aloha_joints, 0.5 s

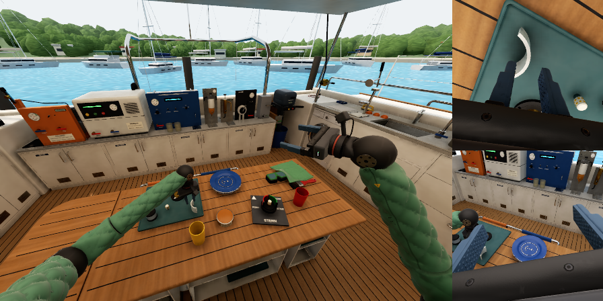R joints 21 43 2 142 -119 61 -4, 631 -239 567, 76 63 -16, 65 -72 25, 110. L joints 35 35 -45 102 49 -102 74, 736 208 94, 0 0 -100, -49 87 0, 30. Torso joints 791. Camera 151 -1 812, 84 0 -54, 0 -100 0
[0.614, 0.614, -0.778, 1.779, 0.859, -1.783, 1.288, 0.27, 0.362, 0.748, 0.034, 2.474, -2.071, 1.059, -0.077, 1.00, 0.791]

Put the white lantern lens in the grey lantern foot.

[0.595, 0.609, -0.791, 1.752, 0.836, -1.745, 1.267, 0.27, 0.363, 0.748, 0.034, 2.474, -2.071, 1.060, -0.076, 1.00, 0.791]
